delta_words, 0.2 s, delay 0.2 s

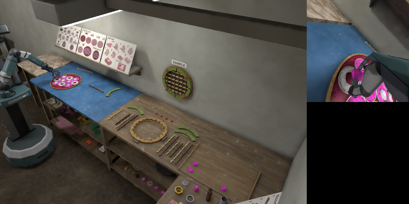R -1198 1352 2384, 0 100 0, 53 0 85, 20, tips 17 22 106, 17 71 108, 7 45 63. Base. Camera 1393, -1 59 81, 100 1 0

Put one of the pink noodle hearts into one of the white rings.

R down 21 tipaway 0 close 15t500505498i501494498m500500501 B500500500
